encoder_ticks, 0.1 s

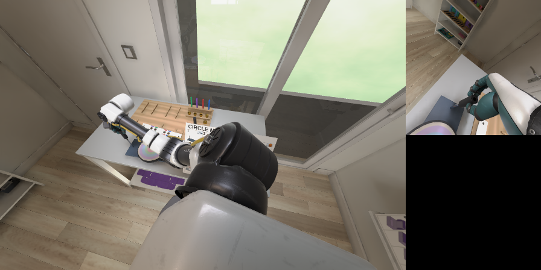R joints 34 14 78 20 -75 -13, 605 -317 975, 0 0 -100, 99 17 0, 14, tips 15 31 124, 24 60 125, 6 60 125, -10 43 56, -22 42 51. Torso joints 455. Base. Head -67 53. Camera 21 -72 1549, 23 -55 -80, -92 -39 0
2430,2208,2931,2279,1190,1903,14,15,31,124,24,60,125,6,60,125,-10,43,56,-22,42,51,455,0,0,2048,1285,2652

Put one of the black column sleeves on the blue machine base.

2427,2207,2924,2279,1200,1900,0,16,48,119,23,53,123,6,51,121,-11,43,56,-21,41,51,455,0,0,2048,1286,2652
